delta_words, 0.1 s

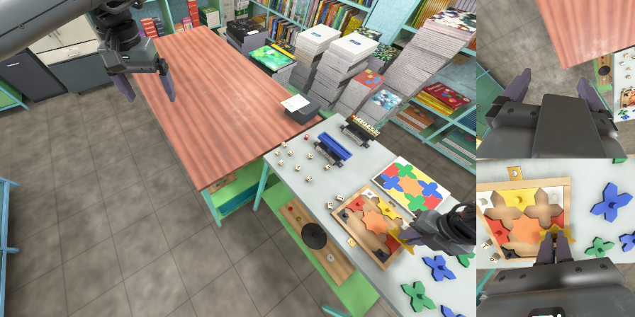R 495 552 73, 0 100 0, 65 0 -76, 10. L -221 289 372, 0 100 0, 100 0 2, 94. Base. Camera 1418, 0 85 53, 100 0 0

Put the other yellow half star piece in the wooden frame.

R left 51 away 10 tipaway 0 close 10 L right 0 B500500500
